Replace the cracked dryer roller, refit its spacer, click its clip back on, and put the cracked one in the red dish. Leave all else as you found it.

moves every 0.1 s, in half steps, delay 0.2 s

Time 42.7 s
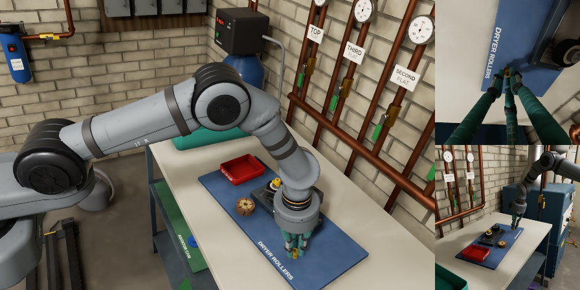C536 R562676383520598508490494599015e505564369

hold
R503484509
R506468521
R511456544
R519450564
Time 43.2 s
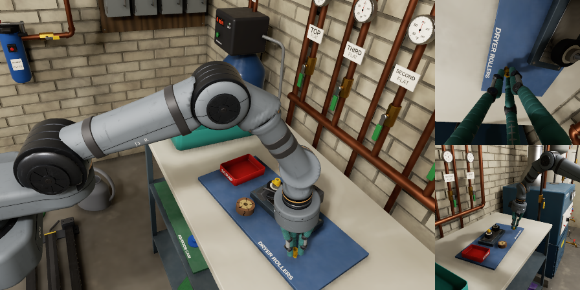C536 R562675383520598508491493599015e504563369

R524450582
R525454586
R525464586
R524474579
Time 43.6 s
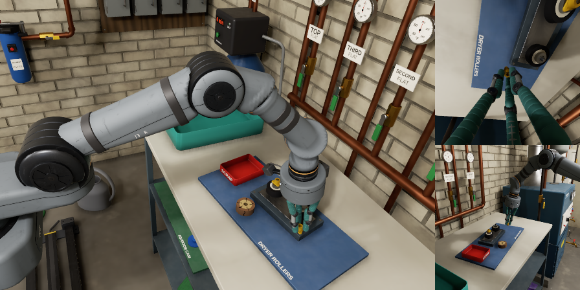C536 R566664396520598508491494599015e502563377

R519490562
R513504540
R509514519
R505518506
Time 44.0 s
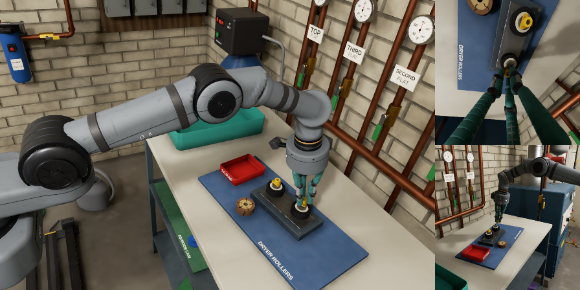C536 R570658413519598508491494599015e503572386

R501518501
R500516500
R500510500
R500504500
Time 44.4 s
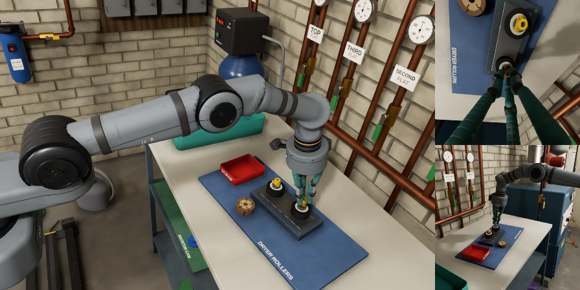C536 R571662415520598508491494599015e503578387

hold
hold
R500512500
R500520500
R500528500
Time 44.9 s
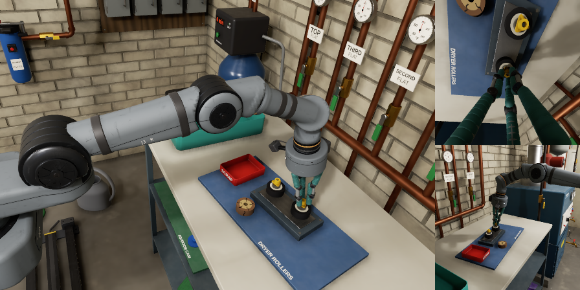C536 R571663415520598508491494599015e503578387

R500536500
R500540500
R500544500
hold
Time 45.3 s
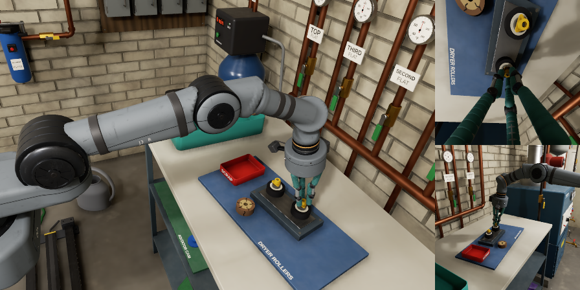C536 R571663415521597509490493599015e503578387

R501540501
R501528501
R501514501
R501506501
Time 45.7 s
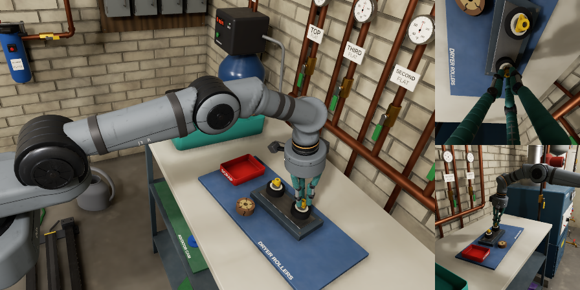C536 R571663415521597509490493599015e504579387

R501498501
R500496500
hold
hold
